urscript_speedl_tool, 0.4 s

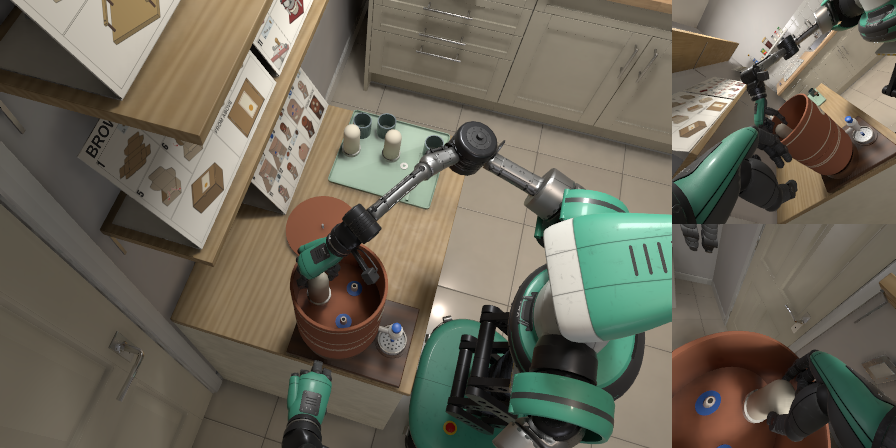R -45 1237 455, 0 100 1, -94 1 -33, 28, tips 16 17 124, 15 76 125, 7 44 64, -9 41 58, -21 40 52. L -45 1167 207, -11 95 29, -24 26 -93, 24, tips 15 -27 124, 23 -67 125, 6 -66 125, -10 -40 66, -22 -40 59. Base. Camera 1556, 0 90 43, 100 0 0

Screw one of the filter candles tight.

speedl(in_tool([-0.002, 0.000, -0.002, -0.01, 0.01, 1.97]), a=5) # right
rq_move(220) # right
set_thumb([0.000, 0.000, 0.000]) # right
set_index([0.001, -0.002, 0.000]) # right
set_middle([0.000, 0.003, -0.004]) # right
set_ring([-0.002, 0.002, -0.002]) # right
set_little([0.000, 0.000, 0.000]) # right
speedl(in_tool([0.000, 0.000, 0.000, 0.00, 0.00, 0.00]), a=5) # left
rq_move(192) # left
set_thumb([0.000, 0.000, 0.000]) # left
set_index([0.000, 0.000, 0.000]) # left
set_middle([0.000, 0.000, 0.000]) # left
set_ring([0.000, 0.000, 0.000]) # left
set_little([0.000, 0.000, 0.000]) # left
set_base([0.000, 0.000, 0.000])
